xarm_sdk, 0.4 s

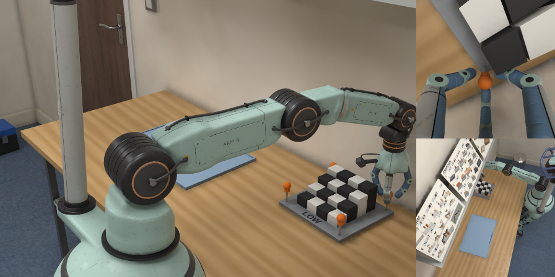R 706 -112 69, 4 0 -100, 88 47 3, 35, tips 0 -26 146, 22 12 146, -22 13 146. Base. Camera -469 -856 897, 53 72 -44, 80 -60 -3
arm.set_servo_cartesian([706.5, -111.6, 68.5, 178.1, 1.2, 118.1])
arm.set_gripper_position(211)
arm.move_thumb(0.0, -26.2, 146.4)
arm.move_index(21.8, 12.4, 146.0)
arm.move_middle(-22.0, 13.1, 146.0)
base.move(0.0, 0.0, 0.0)

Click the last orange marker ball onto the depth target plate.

arm.set_servo_cartesian([704.3, -111.2, 119.4, 178.1, 1.2, 118.1])
arm.set_gripper_position(252)
arm.move_thumb(0.0, -32.0, 146.6)
arm.move_index(27.7, 15.8, 146.6)
arm.move_middle(-27.3, 16.2, 146.2)
base.move(0.0, 0.2, 0.0)
